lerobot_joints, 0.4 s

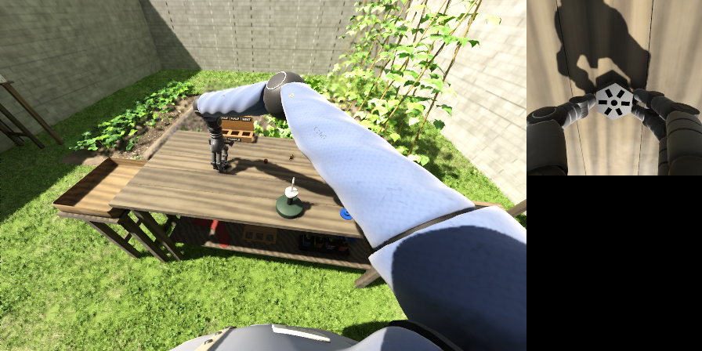R joints 96 -12 -124 48 -66 27 -11, 931 193 851, 1 0 -100, -96 27 -1, 61, tips 0 -42 176, 15 41 178, -15 41 178. Torso joints 690. Base. Camera 141 -5 1509, 71 -3 -70, -5 -100 0
{"j1.pos": 96.4, "j2.pos": -11.8, "j3.pos": -123.6, "j4.pos": 48.1, "j5.pos": -66.4, "j6.pos": 26.9, "j7.pos": -10.6, "grip.pos": 40, "thumb_x.pos": 0.0, "thumb_y.pos": -42.4, "thumb_z.pos": 176.5, "index_x.pos": 15.2, "index_y.pos": 41.3, "index_z.pos": 177.8, "middle_x.pos": -15.2, "middle_y.pos": 41.0, "middle_z.pos": 178.0, "t1.pos": 689.9, "forward.pos": 0.0, "left.pos": 0.0, "turn_left.pos": 0.0}

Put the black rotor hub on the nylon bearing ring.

{"j1.pos": 96.4, "j2.pos": -11.8, "j3.pos": -123.6, "j4.pos": 48.0, "j5.pos": -66.4, "j6.pos": 26.9, "j7.pos": -10.7, "grip.pos": 25, "thumb_x.pos": 0.0, "thumb_y.pos": -29.3, "thumb_z.pos": 174.6, "index_x.pos": 15.2, "index_y.pos": 31.3, "index_z.pos": 177.2, "middle_x.pos": -15.2, "middle_y.pos": 30.8, "middle_z.pos": 177.0, "t1.pos": 689.9, "forward.pos": 0.0, "left.pos": 0.0, "turn_left.pos": 0.0}
